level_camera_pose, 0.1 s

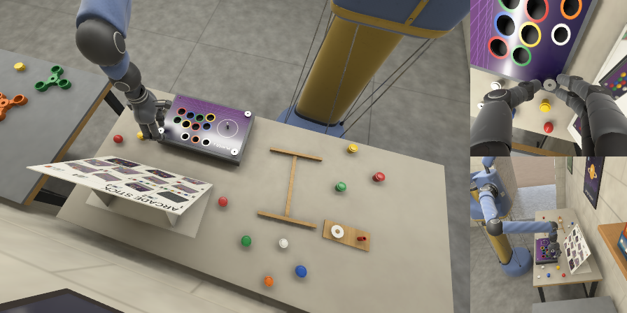R -287 678 407, 0 100 1, -3 1 -100, 27, tips 0 -26 177, 15 24 178, -15 25 178. Base. Camera 765, -1 92 40, 100 1 0
R428670352500600501497501400027t500500500i500500500m500500500 B500500500

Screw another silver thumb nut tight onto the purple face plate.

R428670352500600501539501408027
